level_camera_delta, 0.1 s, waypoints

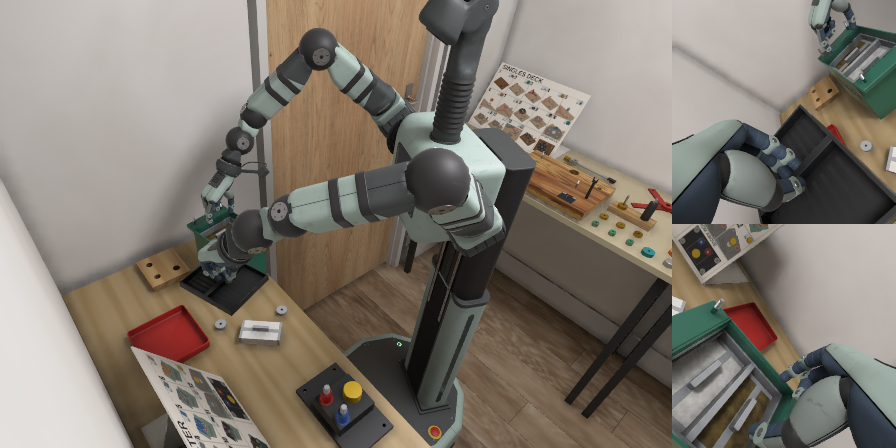R -257 751 899, 1 100 1, -64 1 -77, 33, tips 12 8 104, 13 71 105, 5 37 62, -8 34 55. L -180 654 598, 0 100 0, 86 0 -51, 4, tips 12 -30 104, 20 -46 105, 5 -47 105, -9 -36 47. Base. Camera 974, 4 65 76, 100 -6 0

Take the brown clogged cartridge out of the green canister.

R496552504500502501502t500499500i500501500m500499500r500500500 L499500501500501500496t502490496i500506497m500504498r500501501 B500500500
